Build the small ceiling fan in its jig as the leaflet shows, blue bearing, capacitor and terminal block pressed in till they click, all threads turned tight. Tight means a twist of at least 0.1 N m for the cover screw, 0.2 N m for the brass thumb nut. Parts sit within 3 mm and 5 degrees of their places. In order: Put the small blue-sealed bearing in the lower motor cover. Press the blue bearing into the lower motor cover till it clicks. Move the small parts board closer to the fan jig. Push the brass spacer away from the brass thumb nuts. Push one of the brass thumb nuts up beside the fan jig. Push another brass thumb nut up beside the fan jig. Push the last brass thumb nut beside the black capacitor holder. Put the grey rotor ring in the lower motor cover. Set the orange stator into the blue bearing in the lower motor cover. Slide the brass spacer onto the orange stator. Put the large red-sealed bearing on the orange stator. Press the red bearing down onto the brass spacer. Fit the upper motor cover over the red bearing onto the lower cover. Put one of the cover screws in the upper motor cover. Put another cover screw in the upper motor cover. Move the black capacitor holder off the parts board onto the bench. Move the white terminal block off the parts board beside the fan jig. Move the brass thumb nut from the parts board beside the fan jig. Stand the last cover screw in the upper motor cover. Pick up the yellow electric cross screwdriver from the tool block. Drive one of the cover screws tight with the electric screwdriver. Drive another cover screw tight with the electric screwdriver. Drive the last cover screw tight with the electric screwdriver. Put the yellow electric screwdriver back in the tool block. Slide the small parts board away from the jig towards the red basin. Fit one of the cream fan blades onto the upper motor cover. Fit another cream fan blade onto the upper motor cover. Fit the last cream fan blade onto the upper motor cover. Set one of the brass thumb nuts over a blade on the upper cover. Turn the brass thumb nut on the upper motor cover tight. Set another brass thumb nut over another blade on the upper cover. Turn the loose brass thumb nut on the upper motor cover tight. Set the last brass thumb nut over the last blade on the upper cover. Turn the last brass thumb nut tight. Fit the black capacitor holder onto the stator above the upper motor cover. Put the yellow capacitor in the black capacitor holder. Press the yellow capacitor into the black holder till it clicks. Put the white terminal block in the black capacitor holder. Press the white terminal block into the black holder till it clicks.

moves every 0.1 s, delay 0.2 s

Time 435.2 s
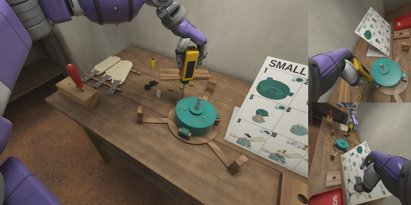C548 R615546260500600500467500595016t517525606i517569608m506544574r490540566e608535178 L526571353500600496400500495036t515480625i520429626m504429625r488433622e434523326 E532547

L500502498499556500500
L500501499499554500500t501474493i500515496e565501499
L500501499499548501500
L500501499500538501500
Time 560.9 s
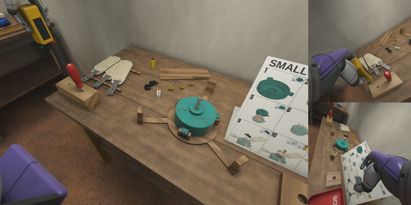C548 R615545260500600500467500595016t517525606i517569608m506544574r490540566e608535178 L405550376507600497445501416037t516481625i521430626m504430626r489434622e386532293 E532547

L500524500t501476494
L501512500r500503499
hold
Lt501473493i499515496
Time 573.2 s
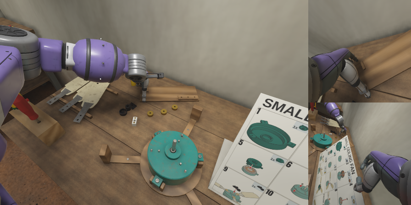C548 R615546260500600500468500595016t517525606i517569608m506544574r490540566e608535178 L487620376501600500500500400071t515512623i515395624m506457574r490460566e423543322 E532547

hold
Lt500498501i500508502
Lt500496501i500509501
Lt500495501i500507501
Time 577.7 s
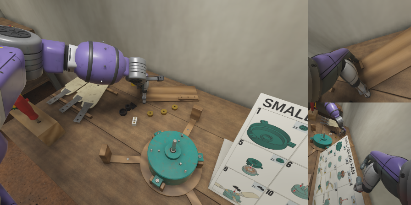C548 R615545260500600500467500595016t517525606i517569608m506544574r490540566e608535178 L487622376501600500500500400069t515512623i515400625m506456574r490460566e423543322 E532547

Lt500481504i500511502
Lm500500497r500500497
Lt501484503i501513502m500500497r500500497
Lm500500497
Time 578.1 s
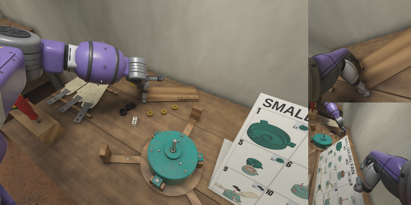C548 R615545260500600500467500595016t517525606i517569608m506544574r490540566e608535178 L487622376501600500500500400067t515510624i515400625m506456572r490460564e423543322 E532547

Li500513503m500500497r500500497
L500501501501500500500
Lm500500497r500499497
hold
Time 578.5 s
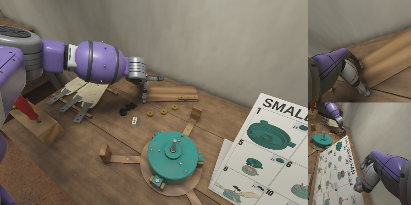C548 R615545260500600500467500595016t517525606i517569608m506544574r490540566e608535178 L487622376501600499500499400067t515509624i515399625m506456568r490460561e423543322 E532547

Lm500500497r500499498
hold
Li500512502m500499498r500499498
hold
L500500500
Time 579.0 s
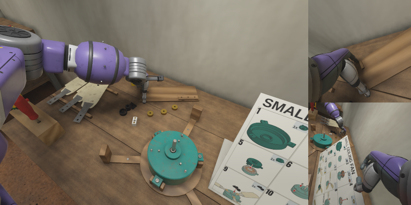C548 R615545260500600500467500595016t517525606i517569608m506544574r490540566e608535178 L487622376501600500500500400067t515510624i515400626m506456564r490458557e423543322 E532547

L501498501500501500500
L503497502500503499500
L505498504500505498500
L506499505501506498500
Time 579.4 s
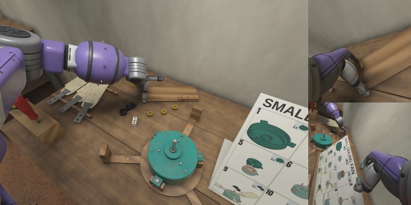C548 R615545260500600500467500595016t517525606i517569608m506544574r490540566e608535178 L487622376501600500500500400067t515509624i515400625m506455563r490458556e423543322 E532547

L508500505501508498500t500488502i501508502r500499500
L509502505500508497500t500488502i501508502r500500501
L509503506500508497500t502494501i501502501m500500501r500500502
L511502506500508496500i501502500m500501503r500501503
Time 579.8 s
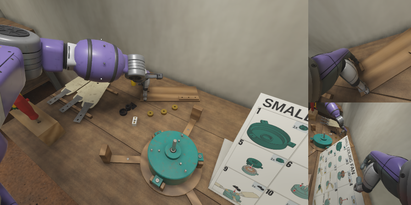C548 R615545260500600500467500595016t517525606i517569608m506544574r490540566e608535178 L489621378503600500491500400058t514504625i514406627m506455563r490457556e423543323 E532547

L514502507499509496500t502493501
L516502508498511495500t502491502i501504501
L517503508498511495500t502494501i501499500m500500501
L517503507499511495500m500500501r500500501
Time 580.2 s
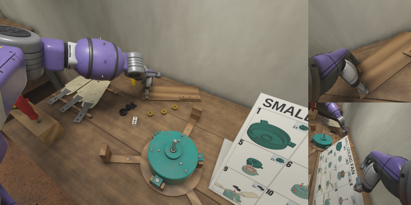C548 R615545260500600500467500595016t517525606i517569608m506544574r490540566e608535178 L494621380508600498480500402057t513504625i514409627m506456566r490458558e424543323 E532547

L518503507499511494500t502493501i500499499
L518503508499511494500t503492502i500501500e514500505
L517503508499511494500t503490502i500502500m500500499r500500499
L518503508499510494500t503488502i500501500m500500498r500500498
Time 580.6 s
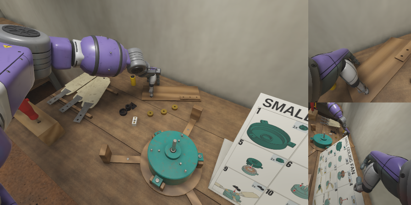C548 R615545260500600500468500595016t517525606i517569608m506544574r490540566e608535178 L501621383514599493464498407057t512504625i515410628m506456567r490458559e428544324 E532547

L520503507498510494500t503487502i500501500m500499498r500499498
L523503503498509493500m500499498r500499498
L525504496498506492500m500499498
L528504489497503491500r500500499
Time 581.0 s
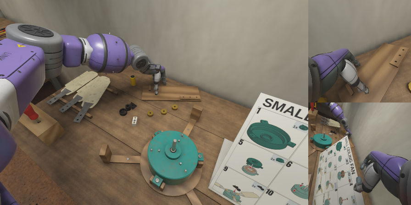C548 R615545260500600500468500595016t517525606i517569608m506544574r490540566e608535178 L508621386520597487451499413051t513502625i516416629m506456565r490458558e435544326 E532547

L530505485496501492500r500500499
L530506483496500492500
L530507481496500492500
L529507481496500492500e509506500
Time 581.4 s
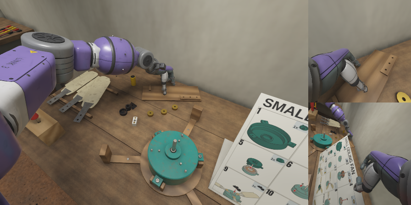C548 R615545260500600500467500595016t517525606i517569608m506544574r490540566e608535178 L519620382529594481445499416047t510498626i516418629m506455563r490457556e439548326 E532547

L529507480496500492500e510506500
L530507480496499492500t505494501e510507500
L529508480496499492500e510508499
L529506481497499493500t504497500i500494499
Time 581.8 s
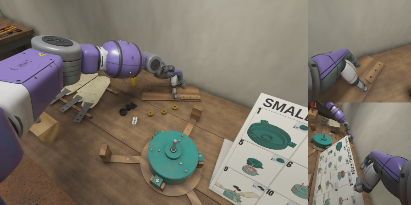C548 R615545260500600500468500595016t517525606i517569608m506544574r490540566e608535178 L530620375538589475445500417046t511497626i516418629m506455563r490457556e443550326 E532547

L531506480497500494500t505499500i500491498m500501501r500500501
L532506479497500495500t504498501m500501502r500501502
L531505480496500495500t504495501i500494499
L529505480496500495500t501495501i500498500
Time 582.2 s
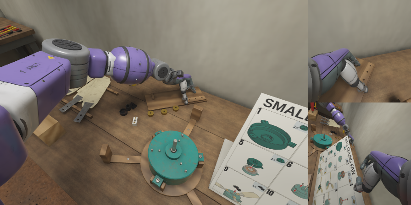C548 R615545260500600500468500595016t517525606i517569608m506544574r490540566e608535178 L541620368546584471446501416051t512501625i515415628m506455563r490457556e447552326 E532547

L528504480496500495500t501495501i500500499
L528504479496501496500t500501500i500496499e518502499
L528505479496501496500m500500501r500500501
L524503482497501497500t500502499i500499500m500500502
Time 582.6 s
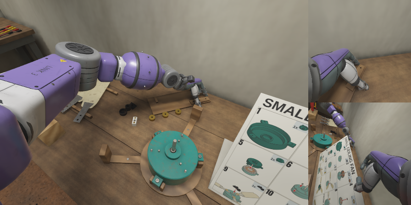C548 R615545260500600500467500595016t517525606i517569608m506544574r490540566e608535178 L552620361553579468446502416047t515495626i515411628m506456565r490458558e453554326 E532547

L517501487498500497500t500499499i500502500m500500501
L511500492t500497500i500503500
L504501496499500499500t500507499i500493499m500501508r500502507
L501500499t500501499i500497499m500501507
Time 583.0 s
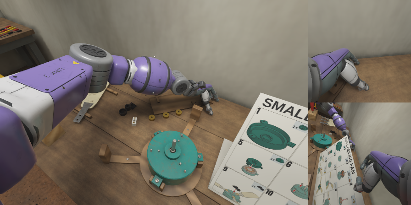C548 R615545260500600500467500595016t517525606i517569608m506544574r490540566e608535178 L562621353556575464446501416049t515496626i515409627m506456567r490458559e459555325 E532547

Lt500495500i500505500m500500502r500500502
Lt500489500i500511500m500500497r500500497
Lt500506499i500495498m500500502r500500502
L500495500t500515499i500486498r500500503
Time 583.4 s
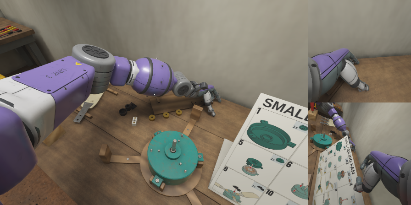C548 R615545260500600500467500595016t517525606i517569608m506544574r490540566e608535178 L563621352557574464446500416049t515496625i515409627m506457573r490460564e460555325 E532547

L499485501501500502500t500520498i500481497r500500503
L493478504502499504500r500500502
L484476508503497507500r500500501
L473480513505494510500
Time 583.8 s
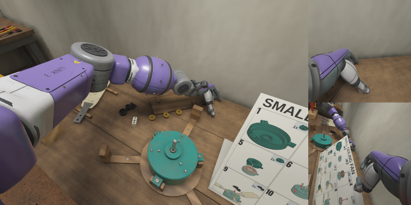C548 R615545260500600500467500595016t517525606i517569608m506544574r490540566e608535178 L563619352556575464445500416064t515507625i515399625m506457574r490460565e459553325 E532547

L463487518506492513500
L455492521507490514500e474484502
L454494520506490514500
L454496518506489515500
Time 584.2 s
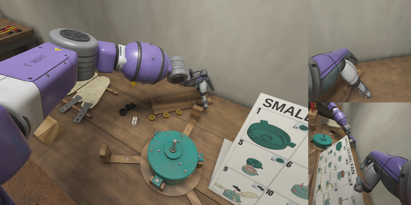C548 R615545260500600500467500595016t517525606i517569608m506544574r490540566e608535178 L552611358548584474452499412072t515512623i515394624m506457574r490460566e450546327 E532547

L457498512504489514500
L460499505503487513500
L463500499502485512500
L466502493502484512500e489494498
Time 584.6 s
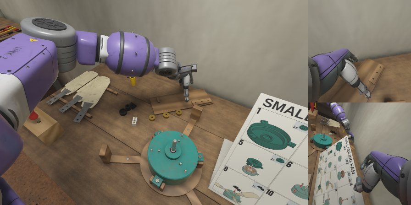C548 R615545260500600500468500595016t517525606i517569608m506544574r490540566e608535178 L533610366533594488467499406072t515512623i515394624m506457574r490460566e441541327 E532547

L468503488501485511500e493493499
L469503486500484510500
L470504486499484510500
L470504486500484510500
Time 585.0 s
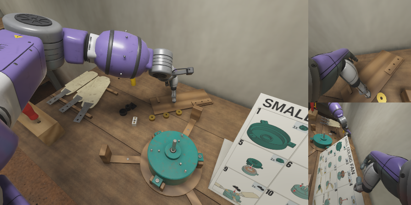C548 R615545260500600500467500595016t517525606i517569608m506544574r490540566e608535178 L518610365519598497489499401072t515512623i515394624m506457574r490460566e435539326 E532547

L471504487500484510500
L476503488499487508500
L482503491499490506500
L490502495500494504500
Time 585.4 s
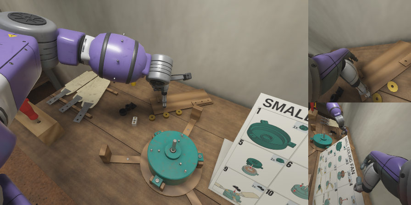C548 R615545260500600500468500595016t517525606i517569608m506544574r490540566e608535178 L505611360506600500512500401072t515512623i515394624m506457574r490460566e433538326 E532547

L496501497
hold
L500501500
hold
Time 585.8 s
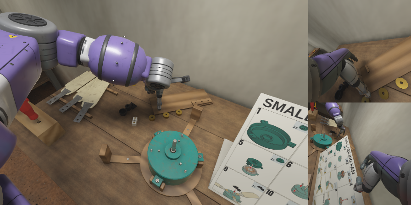C548 R615545260500600500467500595016t517525606i517569608m506544574r490540566e608535178 L499612357501600501522501402072t515512623i515394624m506457574r490460566e433539326 E532547

hold
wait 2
L500509499e504500501
L501517499499500500500
L501519500
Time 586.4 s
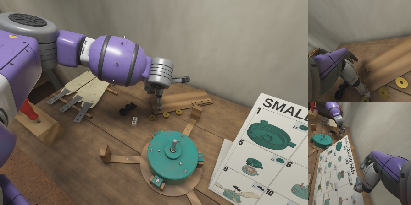C548 R615545260500600500467500595016t517525606i517569608m506544574r490540566e608535178 L499612357500600500522500402072t515512623i515394624m506457574r490460566e433539326 E532547

L500515500
L500511499
L500509499
L500508500
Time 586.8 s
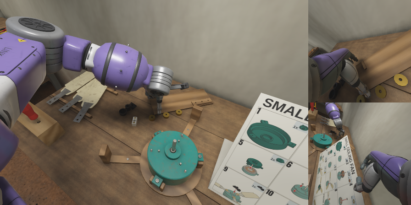C548 R615545260500600500468500595016t517525606i517569608m506544574r490540566e608535178 L499619357500600499522499402072t515512623i515394624m506457574r490460566e435541326 E532547

L500507501
hold
hold
hold
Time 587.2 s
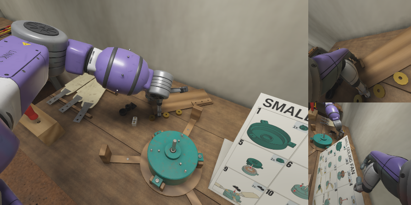C548 R615545260500600500467500595016t517525606i517569608m506544574r490540566e608535178 L499623357500600500522500402072t515512623i515394624m506457574r490460566e436543326 E532547

Lt500491501i500505501
hold
Lt500494501i500507501
Lt500494502i500510503r500500499
Lt500488503i500517504m500500497r500500497
